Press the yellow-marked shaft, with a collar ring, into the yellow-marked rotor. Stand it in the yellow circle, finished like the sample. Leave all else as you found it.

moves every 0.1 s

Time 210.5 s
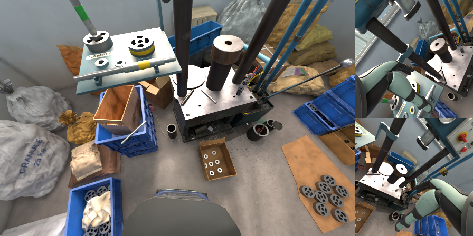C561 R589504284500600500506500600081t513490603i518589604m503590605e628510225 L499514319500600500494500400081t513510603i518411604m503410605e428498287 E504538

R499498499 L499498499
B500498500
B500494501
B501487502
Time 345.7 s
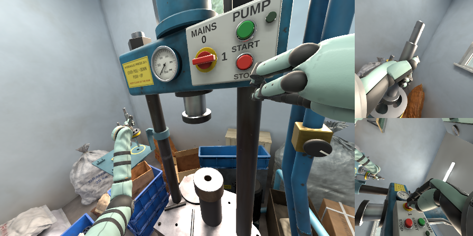C520 R527508289494523597415448507000t511535604i518542605m504542605e605554228 L427558426546523586586512451000t552430566i516467555m507469557e433601322 E543510

hold
L500495497
L501495496498499501500
hold
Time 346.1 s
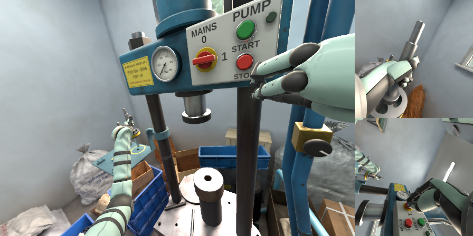C520 R527508289494523597415448507000t511535604i518542605m504542605e605554228 L427559427545523586587511452000t552430566i516467555m507469557e433601322 E543510

L500494497498500502500
hold
hold
L501495497498500501500
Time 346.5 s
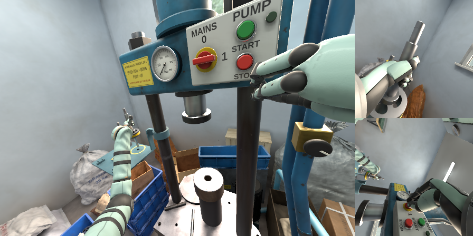C520 R527508289494523597415448507000t511535604i518542605m504542605e605554228 L427559427545524586587512451000t552431566i516467555m507469557e433601322 E543510

hold
L500496495498500502500
L499497493
L499497493
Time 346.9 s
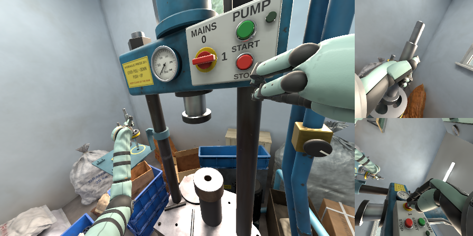C520 R527508289494523597415448507000t511535604i518542605m504542605e605554228 L426559426545525586587512451000t552430566i516467555m507469557e433601322 E543510

L500496493498500501500
L500496493
L500497493e496502497
L500497493
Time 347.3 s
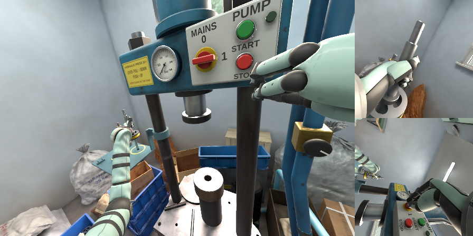C520 R527508289494523597415448507000t511535604i518542605m504542605e605554228 L426560424545525586587512451000t552430566i516467555m507469557e432603321 E543510

L500497494
L500498495
L500500496
L500500497
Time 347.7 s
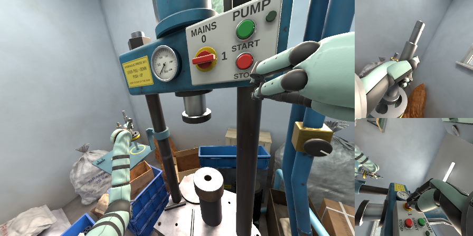C520 R527508289494523597415448507000t511535604i518542605m504542605e605553228 L426562424545525586587512451000t552430566i516467555m507469557e432604319 E543510

L501500497
L501500497
L500500497
L500500497
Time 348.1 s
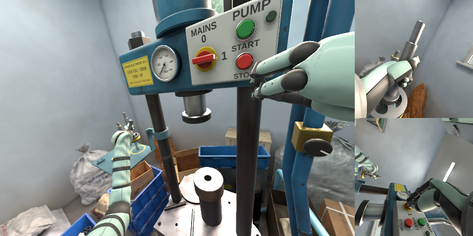C520 R527508289494523597415448507000t511535604i518542605m504542605e605553228 L426564424545525586587512451000t552430566i516467555m507469557e432605318 E543510

L500500497
L501500497
L501500497
L501500497
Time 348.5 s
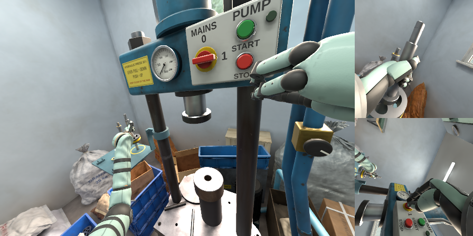C520 R527508289494523597415448507000t511535604i518542605m504542605e605553228 L426567424545525586587512451000t552430566i516467555m507469557e432607318 E543510

L500500497
L500500497
L500500497
L501500497
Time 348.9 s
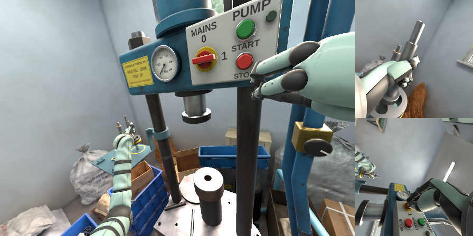C520 R527508289494523597415448507000t511535604i518542605m504542605e605553228 L426569424545525586587512451000t552430566i516467555m507469557e432608317 E543510

L501500497
hold
hold
L500494497
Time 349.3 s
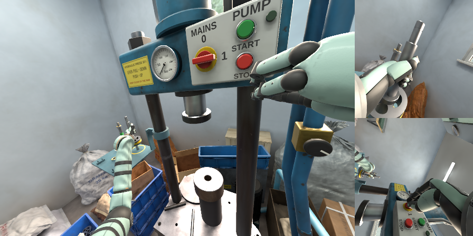C520 R527508289494523597415448507000t511535604i518542605m504542605e605553228 L426571424545525586587512451000t552430566i516467555m507469557e432608316 E543510

hold
hold
hold
hold
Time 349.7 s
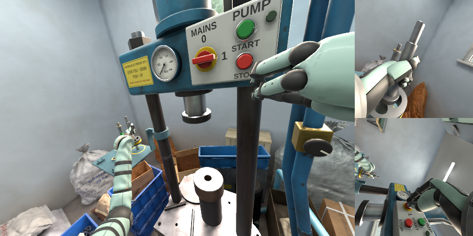C520 R527508289494523597415448507000t511535604i518542605m504542605e605553228 L426571424545525586587512451000t552430566i516467555m507469557e432608316 E543510

L501493495
hold
hold
hold
L499503499497496502500
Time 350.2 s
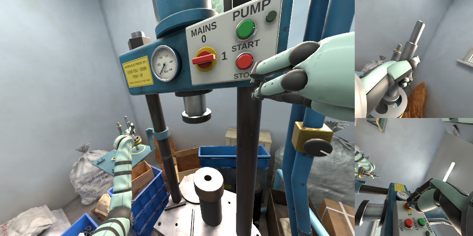C520 R527508289494523597415448507000t511535604i518542605m504542605e605553228 L427570424545525586587512451000t552430566i516467555m507469557e432608316 E543510

L499511501496492502500
L499515502496490502500
L499515501496489502500
L500513501496490502500
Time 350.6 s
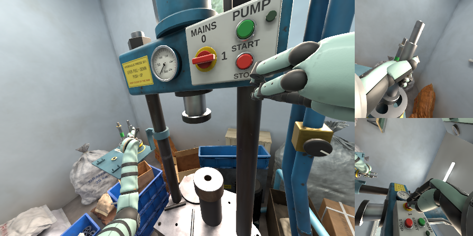C520 R527508289494523597415448507000t511535604i518542605m504542605e605553228 L425579426532529590592511463000t552430566i516467555m507469557e439611316 E543510

L500510500496492502500
L500506499
L500502497
L500499497498499501500
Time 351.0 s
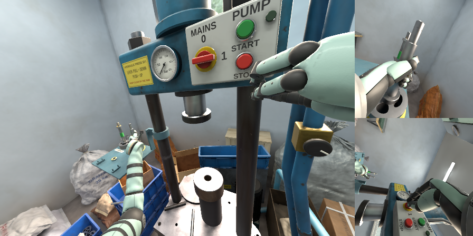C520 R527508289494523597415448507000t511535604i518542605m504542605e604553228 L425584427526531592595511470000t552430566i516467555m507469557e443612315 E543510

hold
hold
hold
L500497497500500500500t497497498i500499498m500498498
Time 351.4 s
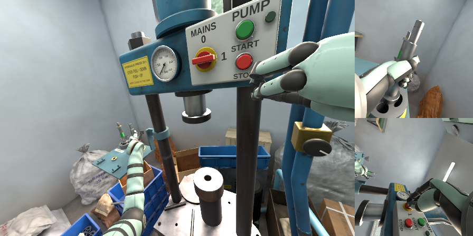C520 R527508289494523597415448507000t511535604i518542605m504542605e604554228 L425584427525531592595511470000t553430566i516467556m507469557e443612316 E543510

Lt499499499i500500499m500499499
L500497498499500500500t500500499i500499500m500499500
Lt500500499i500499500m500499500
Lt501500499i500499500m500498500
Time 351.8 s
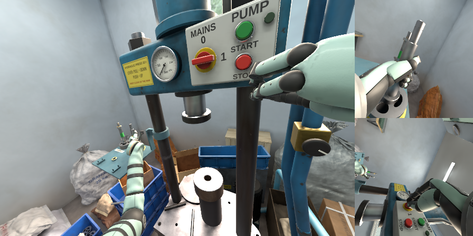C520 R527508289494523597415448507000t511535604i518542605m504542605e604554228 L425584427525530592595511470000t554433567i517467557m507469558e443612316 E543510

Lt501501499i500498500m500498500
Lt505511508i500500515m498495518
Lt495536528i502480542m497481537
Lt471564535i503456544m497462540
Lt463554527i502460528m498458526
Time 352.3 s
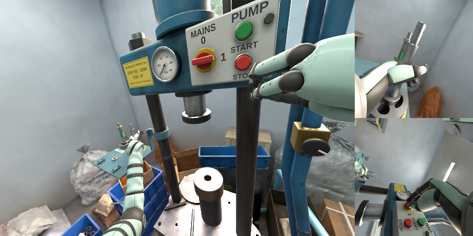C520 R527508289494523597415448507000t511535604i518542605m504542605e604554229 L425584427525530592595511470003t552466593i519450598m504452595e443612317 E543510

Lt467534511i499472507m500473510
Lm500486503
Lt490505500m500494501
Lt493502500i500498500
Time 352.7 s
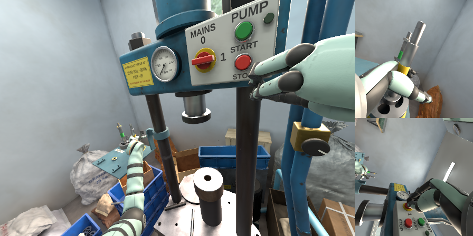C520 R527508289494523597415448507000t511535604i518542605m504542605e604554229 L425584427525531592595511470064t519500605i518422605m503423605e443612317 E543510

L499498496t495501500m500498500
L496496486t497501500i500499500
L493494475i500499500m500499500
L489492465e491514481
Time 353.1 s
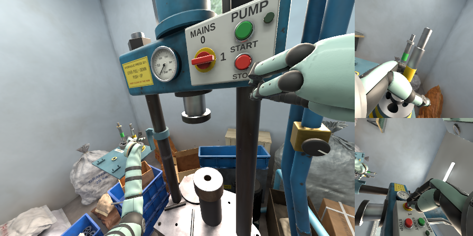C520 R527508289494523597415448507000t511535604i518542605m504542605e604554229 L423583422525531592595511470067t513501605i518421606m503421605e442615313 E543510

L486492459499501501500t499500500
L483493461497505505500
L481496469494510509500
L480498481489516515500
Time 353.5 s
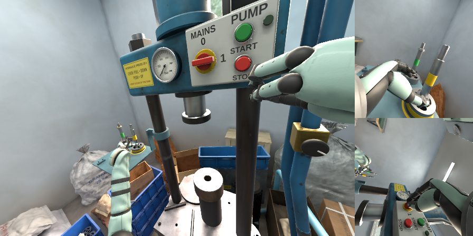C520 R527508290494523597415448507000t511535604i518542605m504542605e604554229 L416582407530537588591516462068t513501605i518421606m503421605e432620304 E543510

L480499490486521519500
L480500494485523521500
L481500495485523521500
L481500495485523521500
